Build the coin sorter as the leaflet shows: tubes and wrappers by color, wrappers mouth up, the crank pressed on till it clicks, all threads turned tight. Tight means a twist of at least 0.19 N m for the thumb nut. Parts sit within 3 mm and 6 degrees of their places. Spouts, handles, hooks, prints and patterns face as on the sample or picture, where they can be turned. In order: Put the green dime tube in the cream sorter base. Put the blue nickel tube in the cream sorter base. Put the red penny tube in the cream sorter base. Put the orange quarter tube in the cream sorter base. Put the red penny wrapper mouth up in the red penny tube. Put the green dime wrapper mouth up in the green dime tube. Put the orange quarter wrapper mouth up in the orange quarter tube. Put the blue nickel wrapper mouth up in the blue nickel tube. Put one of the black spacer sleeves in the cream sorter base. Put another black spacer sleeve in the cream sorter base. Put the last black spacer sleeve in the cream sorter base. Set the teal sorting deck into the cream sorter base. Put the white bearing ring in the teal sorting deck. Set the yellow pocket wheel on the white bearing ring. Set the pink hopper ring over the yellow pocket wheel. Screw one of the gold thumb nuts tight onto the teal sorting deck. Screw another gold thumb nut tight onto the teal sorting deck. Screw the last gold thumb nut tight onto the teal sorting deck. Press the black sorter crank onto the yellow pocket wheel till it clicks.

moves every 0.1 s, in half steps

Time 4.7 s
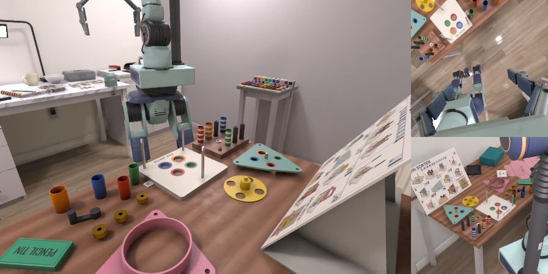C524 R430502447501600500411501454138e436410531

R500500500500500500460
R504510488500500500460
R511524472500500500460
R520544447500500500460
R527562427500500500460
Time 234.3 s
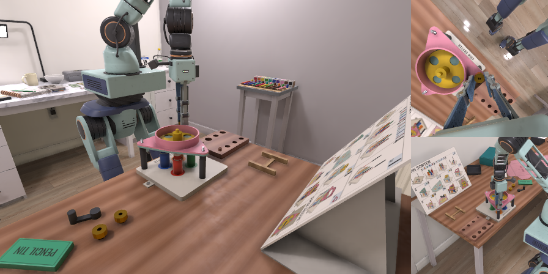C524 R486562424501600501475499597027e477430485

R494500496498602502500
R494500496498590502500
R494500496498572502500
R494500496498542502500
hold
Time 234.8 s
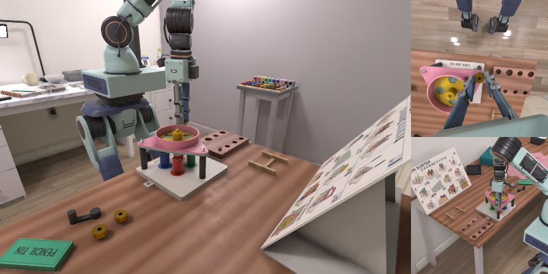C524 R486562424501600501536499593027e484436491

hold
R500500500500500500500
hold
hold
hold
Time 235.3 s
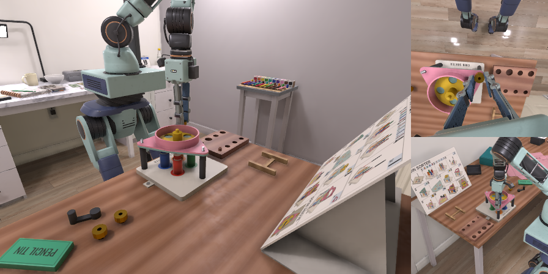C524 R486562424501600501536499593027e484436491

R496500498498464502510
R494500496498428504507
R494500498500406502500
R500500498502396500500
R500500500502390502500e469474469
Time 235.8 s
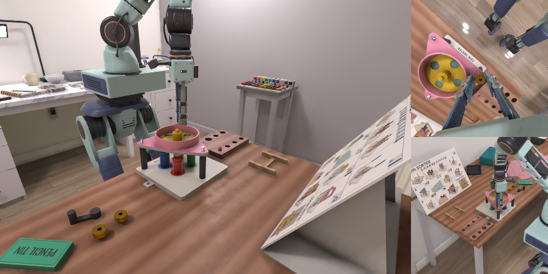C524 R486562423500600500463500593034e478431485

R500498500500388502500
R500500502502388500500
R500500502502390500500e469480469
R502500500502390500500
R500500502500388500500
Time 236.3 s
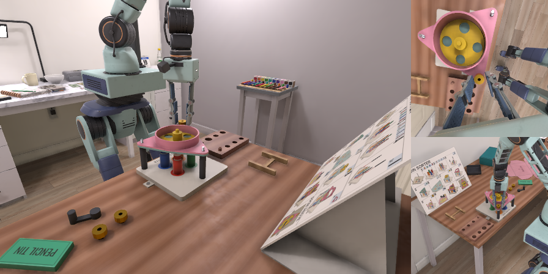C524 R486562423500600500401500516034e470425477

R500500500500390500500
R500500500502388500500
R502500500502390500500e479492477
R500500500500390500500
R500500502500388500500
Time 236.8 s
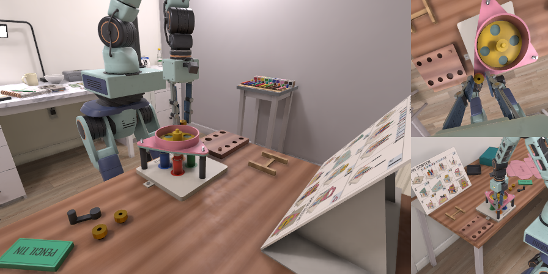C524 R486562423500600500437500423034e463422470

R500500500500390500500
R500500500500390500500
R500500502500390502500
R502500500500390500500
R502500500502390500500e485498481
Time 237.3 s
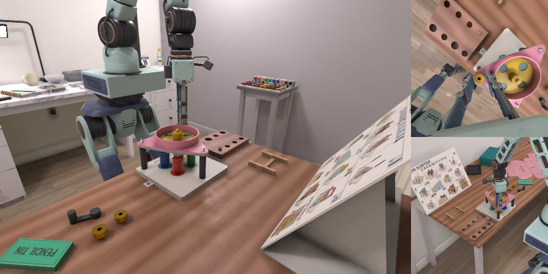C524 R486562423500600500534500406034e456420463

R500500500502390500500
R500500502500388500500
R500500500500390500500
R500500500500390500500
R502500500500390500500
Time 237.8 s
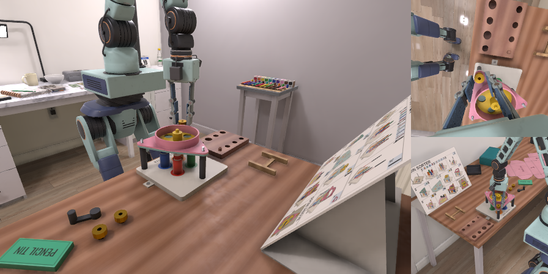C524 R486562423500600500598500481034e451419458

R500500502500392500500e485498483
R500498500500406498500
R500500500502426498488
R500500500500462500500
R500500500500500500500
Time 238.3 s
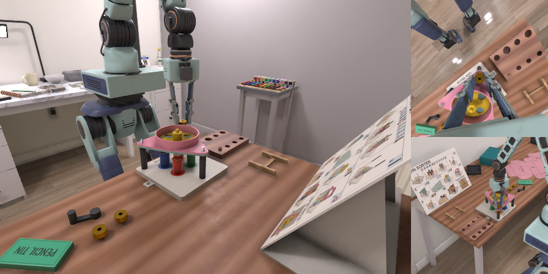C524 R486562423500600500590500543027e448419454

R500500502500540500500
R500500500500570500500
R500500500500592500500
R500500500500606500494
R500500500500610500500e523502523
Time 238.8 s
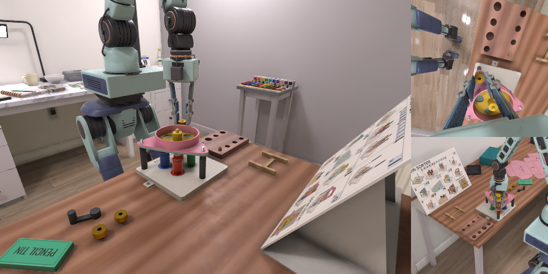C524 R486562423500600500598500479027e451419457

R500500500500610500500
R500500500500610500500
R500500500500610500500
R500500500500608502500
R498500498500610500500
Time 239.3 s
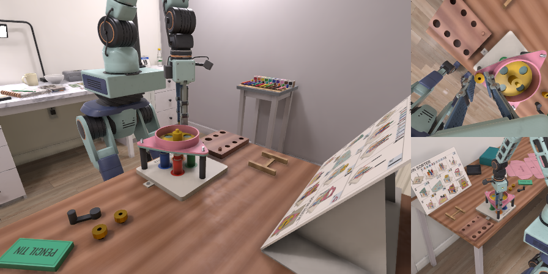C524 R486562423500600500523500403026e456420463

R498500498500610500500
R498500498500612500500e527508525
R498500498500610500500
R498500498500608502500
R498500496500610500500
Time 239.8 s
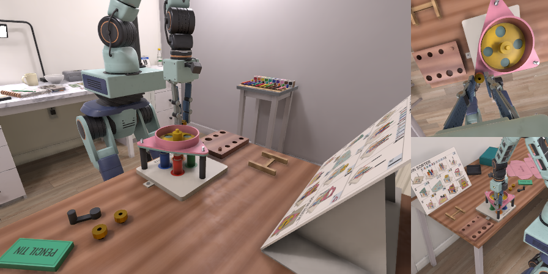C524 R486562424500600501436500423026e462421469

R498500496498610500500
R496500496498610500500
R496500496498610500500
R496500496498610502500e533516533
R496500496498610502500
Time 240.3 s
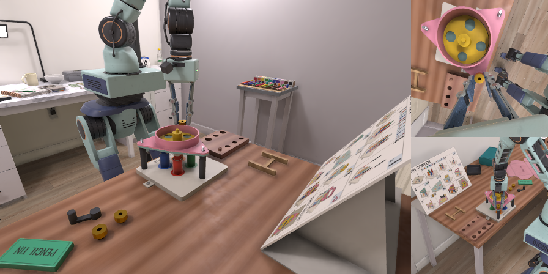C524 R486562424501600501403500525026e469424476

R496500496498610502500
R494500496498610502500
R494500496498610502500e538526538
R494500496498608502500
R494500496498610502500
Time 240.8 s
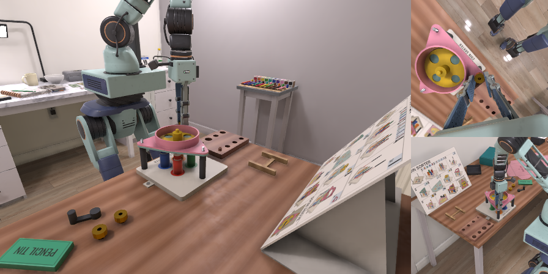C524 R486562424501600501471499596026e477430484

R494500496498608502500
R494500496498596502500e535534533
R494500496498576502500
R494500496498542502500
R494500496498514502500
